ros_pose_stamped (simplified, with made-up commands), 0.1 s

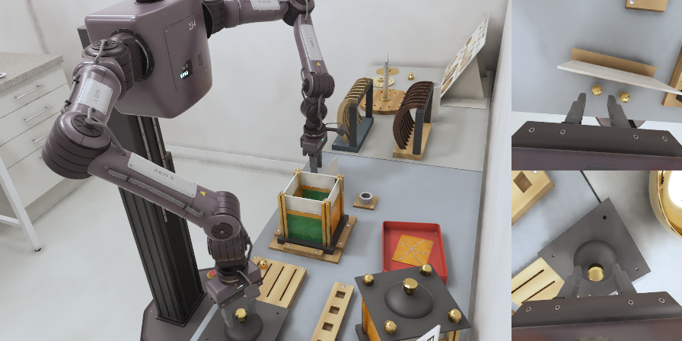R 404 -384 67, 0 0 -100, -51 -86 0, 50. L 377 251 60, 0 0 -100, -2 -100 0, 36. Base. Camera 805 -986 882, -40 75 -53, 91 40 -11
right_pose: {position: {x: 0.4042, y: -0.3842, z: 0.0672}, orientation: {x: -0.964, y: 0.265, z: 0.000, w: 0.000}}
right_gripper: {position: 0.0500}
left_pose: {position: {x: 0.3773, y: 0.2509, z: 0.0601}, orientation: {x: -1.000, y: 0.009, z: 0.000, w: 0.000}}
left_gripper: {position: 0.0360}
base: {forward: 0.0000, left: 0.0000, turn_left: 0.000}

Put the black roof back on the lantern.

right_pose: {position: {x: 0.4044, y: -0.3839, z: 0.0674}, orientation: {x: -0.964, y: 0.265, z: 0.000, w: 0.001}}
right_gripper: {position: 0.0100}
left_pose: {position: {x: 0.3774, y: 0.2509, z: 0.0600}, orientation: {x: -1.000, y: 0.009, z: 0.000, w: 0.000}}
